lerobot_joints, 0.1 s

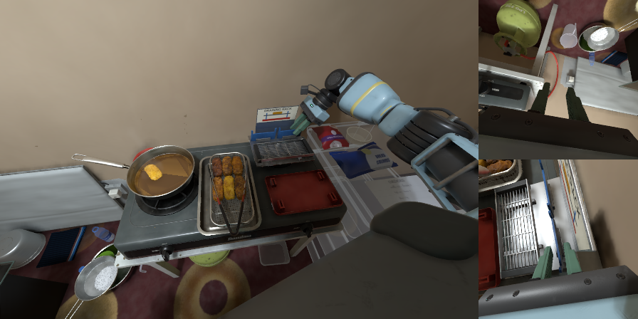R joints 104 49 -60 43 103 -85 93, 641 -459 703, 13 51 -85, 97 -26 0, 22. L joints 46 87 -75 136 -31 -43 -79, 350 345 591, 70 -15 -69, 20 98 0, 32. Torso joints 247. Base. Head -24 49. Camera 233 -32 1144, 60 -27 -75, -41 -91 0
{"right_j1.pos": 103.8, "right_j2.pos": 49.0, "right_j3.pos": -60.3, "right_j4.pos": 43.0, "right_j5.pos": 102.8, "right_j6.pos": -85.0, "right_j7.pos": 93.4, "right_grip.pos": 20, "left_j1.pos": 46.2, "left_j2.pos": 87.4, "left_j3.pos": -75.0, "left_j4.pos": 135.5, "left_j5.pos": -30.8, "left_j6.pos": -43.1, "left_j7.pos": -78.6, "left_grip.pos": 29, "t1.pos": 247.1, "forward.pos": 0.0, "left.pos": 0.0, "turn_left.pos": 0.0, "pan.pos": -24.0, "tilt.pos": 48.7}

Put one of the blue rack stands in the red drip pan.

{"right_j1.pos": 103.6, "right_j2.pos": 48.9, "right_j3.pos": -60.3, "right_j4.pos": 43.1, "right_j5.pos": 102.7, "right_j6.pos": -84.6, "right_j7.pos": 93.5, "right_grip.pos": 20, "left_j1.pos": 46.2, "left_j2.pos": 87.4, "left_j3.pos": -75.0, "left_j4.pos": 135.5, "left_j5.pos": -30.9, "left_j6.pos": -43.1, "left_j7.pos": -78.6, "left_grip.pos": 29, "t1.pos": 247.2, "forward.pos": 0.0, "left.pos": 0.2, "turn_left.pos": 0.0, "pan.pos": -24.0, "tilt.pos": 48.7}
